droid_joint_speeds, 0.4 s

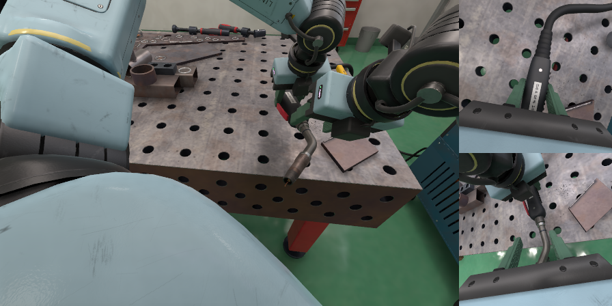R joints 86 -1 -75 100 -112 72 55, 374 204 154, 24 58 -78, 74 -63 -25, 55. L joints -46 137 37 108 -88 69 110, 476 336 93, 23 30 -93, 82 -57 2, 40. Torso joints 103. Camera 71 64 385, 43 54 -72, 78 -62 0

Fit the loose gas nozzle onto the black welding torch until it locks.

[0.19, -0.05, -0.22, 0.06, -0.23, 0.17, -0.15, 0.50, -0.01, 0.09, 0.09, 0.08, 0.04, -0.06, 0.08, 0.73, 0.000]
